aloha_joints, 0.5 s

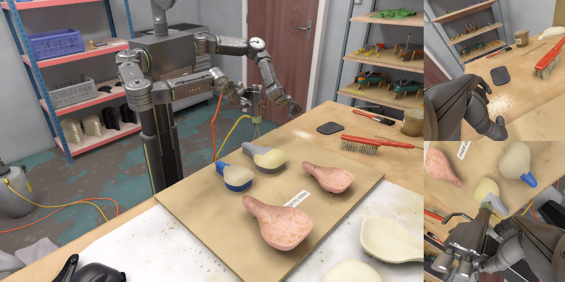R joints 83 31 -86 102 100 -49 162, 496 81 360, 10 99 -13, -7 -13 -99, 60, tips 12 4 105, 19 79 106, 5 76 106, -9 36 47, -18 35 43. L joints 76 59 -111 91 34 -70 151, 550 432 137, 39 -1 -92, -9 -100 -2, 31, tips 12 -9 91, 13 -69 92, 5 -36 62, -8 -34 56, -18 -33 50. Torso joints 891. Base. Camera 1195 -832 831, -62 60 -51, 72 69 -6
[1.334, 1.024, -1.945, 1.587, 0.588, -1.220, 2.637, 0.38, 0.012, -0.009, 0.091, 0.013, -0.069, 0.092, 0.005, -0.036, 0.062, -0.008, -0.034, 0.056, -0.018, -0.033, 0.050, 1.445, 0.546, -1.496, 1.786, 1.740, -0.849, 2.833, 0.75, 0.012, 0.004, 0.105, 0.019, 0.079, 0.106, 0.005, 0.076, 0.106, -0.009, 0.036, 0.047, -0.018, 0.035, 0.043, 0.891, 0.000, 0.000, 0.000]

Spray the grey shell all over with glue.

[1.334, 1.025, -1.945, 1.589, 0.588, -1.221, 2.637, 0.39, 0.012, -0.008, 0.091, 0.013, -0.069, 0.092, 0.005, -0.037, 0.063, -0.008, -0.034, 0.055, -0.018, -0.033, 0.050, 1.454, 0.421, -1.505, 1.703, 1.698, -0.836, 2.891, 0.56, 0.015, 0.037, 0.100, 0.018, 0.057, 0.106, 0.005, 0.059, 0.104, -0.009, 0.037, 0.047, -0.018, 0.035, 0.043, 0.891, 0.000, 0.000, 0.000]
